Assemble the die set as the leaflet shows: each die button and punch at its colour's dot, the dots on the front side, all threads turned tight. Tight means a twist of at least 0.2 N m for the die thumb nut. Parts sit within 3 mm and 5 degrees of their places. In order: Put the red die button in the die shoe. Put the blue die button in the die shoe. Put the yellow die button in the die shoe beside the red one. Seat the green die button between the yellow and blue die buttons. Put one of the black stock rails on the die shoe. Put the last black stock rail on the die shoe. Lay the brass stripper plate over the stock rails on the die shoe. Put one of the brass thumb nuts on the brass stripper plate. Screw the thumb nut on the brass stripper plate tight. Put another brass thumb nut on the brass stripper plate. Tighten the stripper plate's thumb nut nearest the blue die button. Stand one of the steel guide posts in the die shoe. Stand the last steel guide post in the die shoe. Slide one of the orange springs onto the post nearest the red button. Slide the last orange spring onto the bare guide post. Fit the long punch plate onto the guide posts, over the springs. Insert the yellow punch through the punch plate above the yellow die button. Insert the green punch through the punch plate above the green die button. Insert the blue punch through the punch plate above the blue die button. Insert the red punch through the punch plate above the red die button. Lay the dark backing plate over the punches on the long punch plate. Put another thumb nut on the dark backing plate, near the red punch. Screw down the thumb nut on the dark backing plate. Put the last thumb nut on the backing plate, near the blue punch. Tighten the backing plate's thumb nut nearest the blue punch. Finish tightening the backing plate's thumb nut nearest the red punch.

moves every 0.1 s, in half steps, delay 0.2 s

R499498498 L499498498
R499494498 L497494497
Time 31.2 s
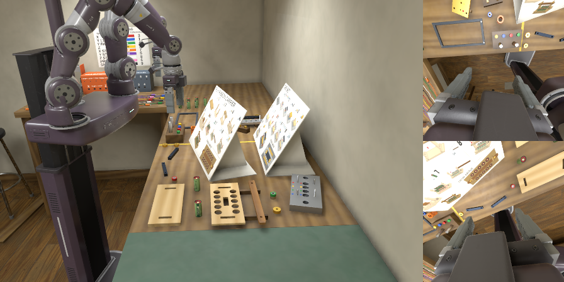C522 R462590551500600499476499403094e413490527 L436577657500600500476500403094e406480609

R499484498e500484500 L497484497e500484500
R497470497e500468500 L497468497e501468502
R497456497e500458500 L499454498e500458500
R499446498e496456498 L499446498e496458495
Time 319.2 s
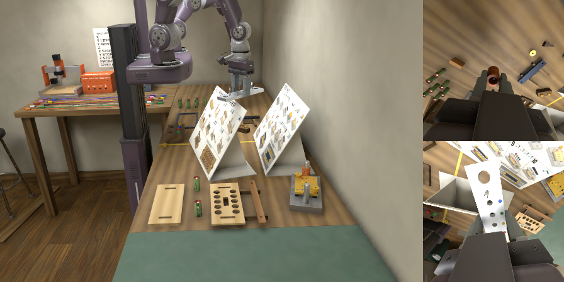C522 R525582563500600500565500424050e491466573 L534612738500600500545500411029e506494717

B503458499
B503452499
B502447500
B503441500
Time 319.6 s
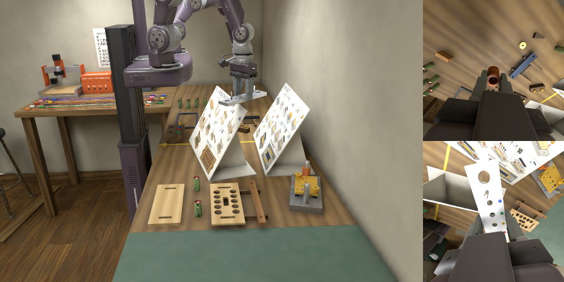C522 R526582546500600500564500423050e492466555 L535612721500600500544500410029e507494700

B503437499
R496498495 B503434499
B504431499
B504429500
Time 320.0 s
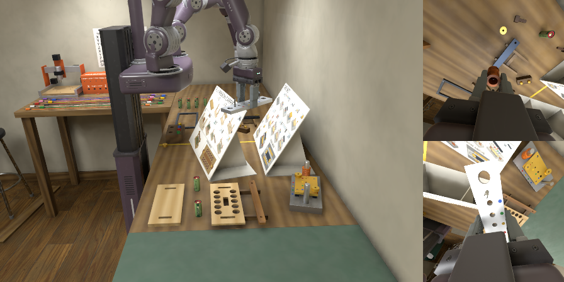C522 R528582520500600500564500423050e493466529 L537612695500600500544500410029e509494673

B504428500
B504427499
B504428499
B503428499
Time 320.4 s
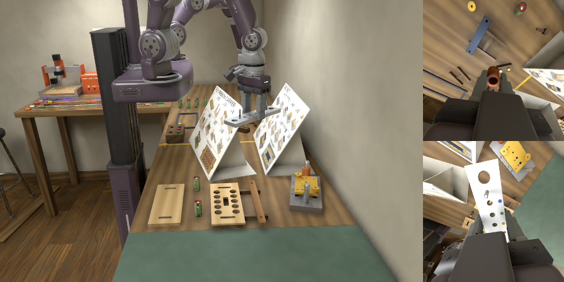C522 R530582490500600500564500423050e496466498 L539612665500600500544500410029e511494643

B503430499
B503433500
B503437500
B503441499
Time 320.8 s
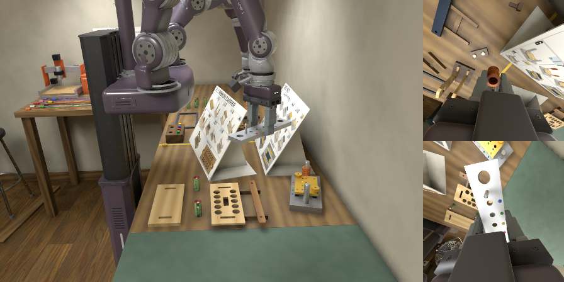C522 R531583458500600500564500423050e497466468 L541611634500600500544500410029e513494613

B503446499
B503451500
B502457500
B502464500
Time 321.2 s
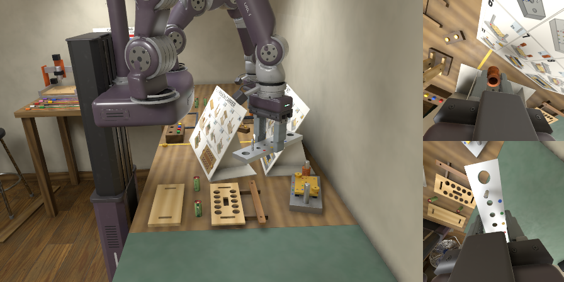C522 R533583434500600500564500423050e499466444 L543611609500600500544500410029e515494589

B502471500
B501478500
B501485499
B500492500
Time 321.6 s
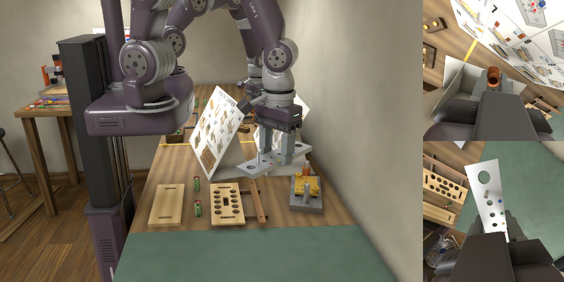C522 R534583419500600500564500423050e499466431 L544611594500600501544500410029e516494576

hold
hold
hold
hold
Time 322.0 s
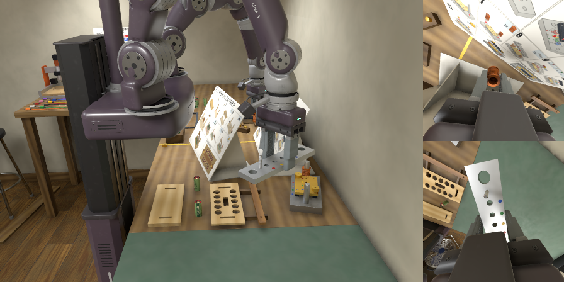C522 R534583416500600500564500423050e499466429 L544611591500600500544500410029e516494574

hold
L504490476500496500500
L507484452500490500500
L515476423500484500500
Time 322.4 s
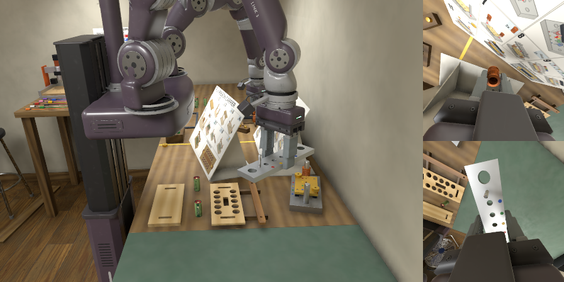C522 R534582417500600500564500423050e499466429 L544611591500600500544500410029e516493573

L521468400500478500500
L525464386500476500500
L527462379497474500500
L528462376497474500500
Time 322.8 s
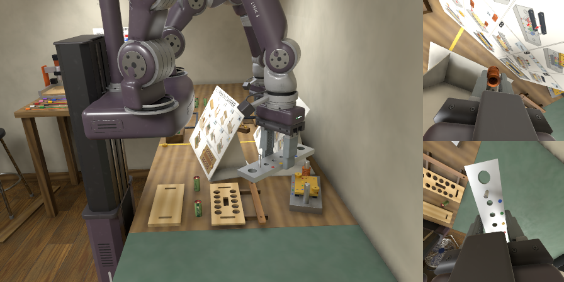C522 R534582417500600500564500423050e499466429 L548606574500600501556501417029e518487559

L528462376497474500500
L526466375497474500500
L528472376497472500500
L528486376499472498500
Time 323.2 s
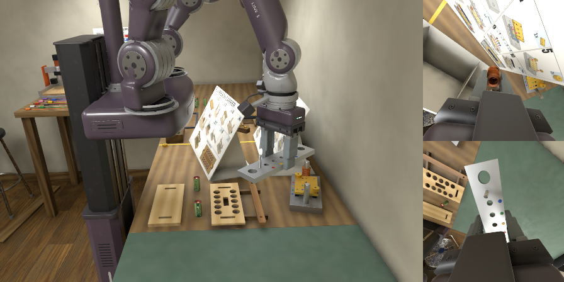C522 R534582416500600500564500423050e499466429 L554599547500600501571501429029e519482541

L528500373499472498500
L528518373497474500500
L528532376497474500500
L527542379499474498500
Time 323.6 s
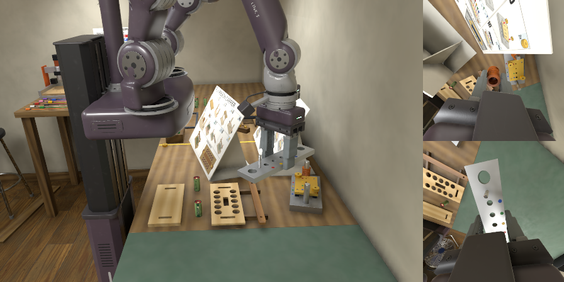C522 R534582416500600500564500423050e499466429 L560597520500600501584501445029e521486525

L526544380497474497500
L524544384496474498500
L523544390496476498500
L520550414497482497500
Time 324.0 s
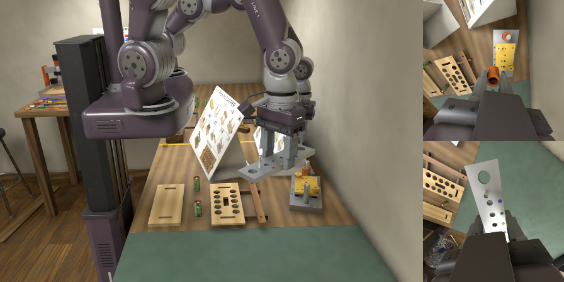C522 R534583416500600500564500423050e499466429 L567606494499600501593501463029e525499510

L513554440499486498500
L507546468
L501534486497496497500
L500522497
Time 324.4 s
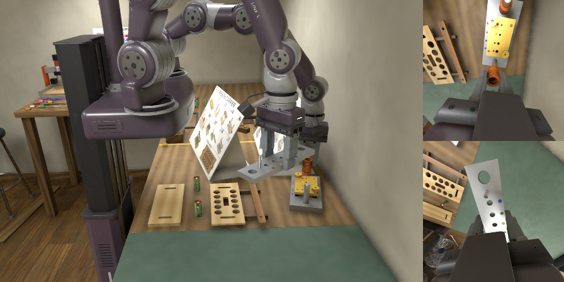C522 R534583416500600500564500423050e499466429 L570617478499600501597501474029e526514501

L500512500
L498504501
hold
hold
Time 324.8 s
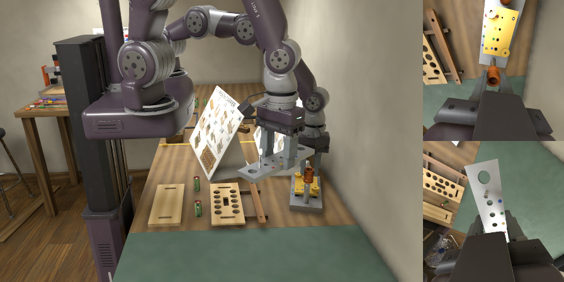C522 R534582416500600500564500423050e499466429 L571622476500600500597500476029e527517501

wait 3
L498498504
L497498505
L497498505
hold
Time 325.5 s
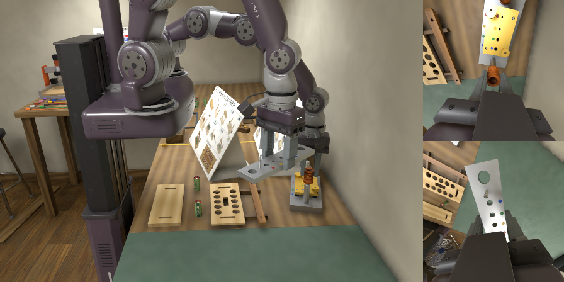C522 R534583416500600500564500423050e499466429 L571622476500600500597500476029e527517501

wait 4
L497500503
L496504501
L496508501
L497510503
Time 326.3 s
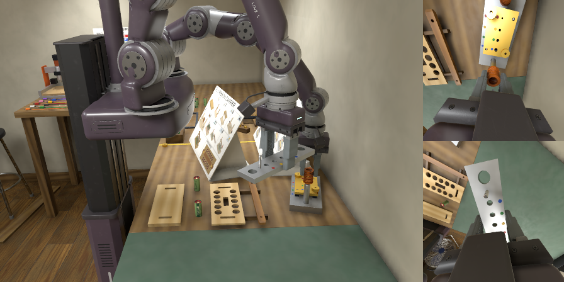C522 R534583416500600500564500423050e499466429 L571622477500600500597500476029e527517501

L497510503
L497510503
L498508501
L498506501
